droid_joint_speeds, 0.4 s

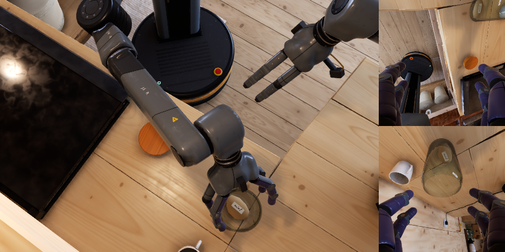R joints 94 9 -69 35 -112 70 100, 931 -10 239, 57 15 -81, -26 97 0, 119, tips 22 -70 177, 22 68 177, -22 69 177, -22 -69 177. L joints 133 42 -124 78 -42 88 -32, 630 143 317, -5 -31 -95, 51 -82 25, 151, tips 22 88 176, 22 -88 176, -22 -88 176, -22 88 176. Torso joints 599. Camera 945 -141 1101, -27 5 -96, 20 98 -1

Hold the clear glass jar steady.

[-0.08, 0.54, -0.05, 0.92, -0.01, 0.19, 0.43, 0.16, 0.000, 0.000, 0.000, 0.000, 0.000, 0.000, 0.000, 0.000, 0.000, 0.000, 0.000, 0.000, -0.23, 0.03, 0.01, -0.13, 0.20, -0.33, 0.40, 0.00, 0.000, 0.000, 0.000, 0.000, 0.000, 0.000, 0.000, 0.000, 0.000, 0.000, 0.000, 0.000, 0.000]
